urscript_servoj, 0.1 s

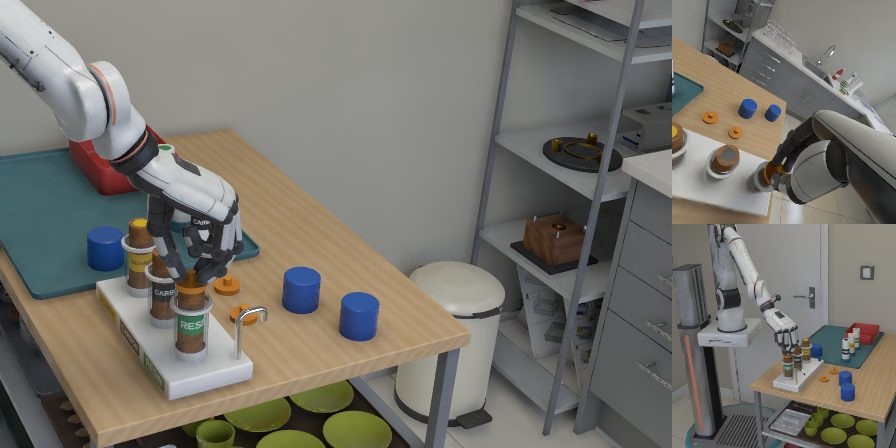R joints 48 4 127 36 20 -61, 451 -343 174, 0 0 -100, 88 -48 0, 10, tips 21 50 176, 34 82 178, 8 81 178, -14 57 94, -31 55 85. Torso joints 556. Base. Camera -385 -1318 915, 67 58 -46, 68 -73 8
servoj([0.8426, 0.0663, 2.2241, 0.6334, 0.3526, -1.0623])
rq_move(235)
set_thumb([0.021, 0.050, 0.176])
set_index([0.034, 0.082, 0.178])
set_middle([0.008, 0.081, 0.178])
set_ring([-0.014, 0.057, 0.094])
set_little([-0.031, 0.055, 0.085])
set_torso([0.556])
set_base([0.000, 0.000, 0.0000])

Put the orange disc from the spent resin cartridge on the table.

servoj([0.8434, 0.0681, 2.2232, 0.6403, 0.3566, -1.0774])
rq_move(246)
set_thumb([0.021, 0.053, 0.176])
set_index([0.034, 0.080, 0.178])
set_middle([0.008, 0.080, 0.178])
set_little([-0.030, 0.056, 0.085])
set_base([0.000, 0.000, -0.0003])
